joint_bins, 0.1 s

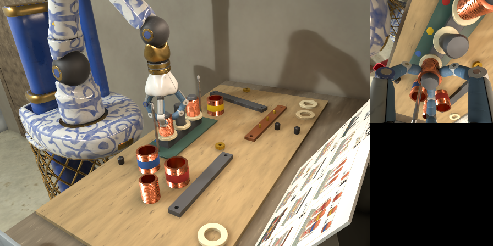R joints -8 7 10 130 -2 43 9, 371 96 96, 0 0 -100, 98 18 0, 38, tips 0 -30 136, 22 12 132, -22 13 132. Torso joints 531. Base. Camera 993 -407 498, -65 60 -46, 71 70 -9

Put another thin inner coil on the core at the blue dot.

128 128 128 127 128 129 128 42 128 128 128 128 128 128 128 128 128 128 128 128 128
